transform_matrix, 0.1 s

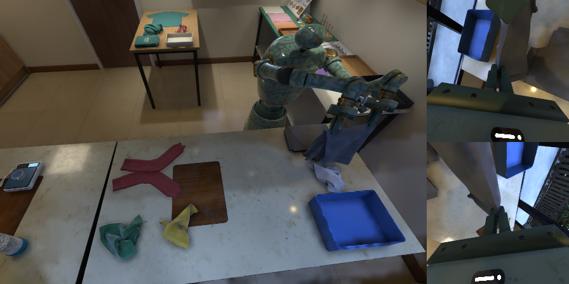R 720 -159 312, 47 -44 -76, 85 -1 53, 6. L 728 36 315, 46 -44 -77, -85 3 -53, 7. Base. Camera 1134 -833 981, -59 15 -79, 26 97 -1
right matrix: 0.245 0.846 0.473 0.720 0.898 -0.015 -0.439 -0.159 -0.365 0.533 -0.764 0.312; gripper: 0.006
left matrix: -0.255 -0.848 0.464 0.728 -0.900 0.032 -0.436 0.036 0.354 -0.529 -0.771 0.315; gripper: 0.007
base: 0.000 0.000 0.000

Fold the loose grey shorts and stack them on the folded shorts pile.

right matrix: 0.312 0.837 0.450 0.728 0.878 -0.073 -0.473 -0.155 -0.363 0.542 -0.758 0.300; gripper: 0.005
left matrix: -0.321 -0.838 0.442 0.753 -0.879 0.090 -0.468 0.040 0.352 -0.539 -0.765 0.303; gripper: 0.006
